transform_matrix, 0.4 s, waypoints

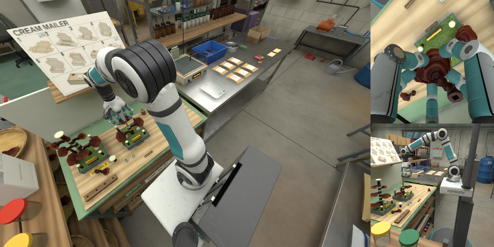R 549 44 292, -11 1 -99, 98 -14 -11, 36, tips 0 -21 144, 31 -13 147, 17 23 146, -17 22 146, -30 -13 147. Base. Camera -9 133 856, 39 -44 -81, -74 -67 0
matrix: 0.144 0.984 -0.105 0.549 0.990 -0.143 0.012 0.044 -0.003 -0.106 -0.994 0.292; gripper: 0.036; thumb: 0.000 -0.021 0.144; index: 0.031 -0.013 0.147; middle: 0.017 0.023 0.146; ring: -0.017 0.022 0.146; little: -0.030 -0.013 0.147
base: 0.000 0.000 0.000

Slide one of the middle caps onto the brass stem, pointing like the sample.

matrix: 0.144 0.985 -0.100 0.549 0.990 -0.143 0.011 0.044 -0.004 -0.100 -0.995 0.217; gripper: 0.021; thumb: 0.000 -0.021 0.143; index: 0.017 -0.005 0.141; middle: 0.010 0.014 0.142; ring: -0.010 0.014 0.142; little: -0.017 -0.004 0.141
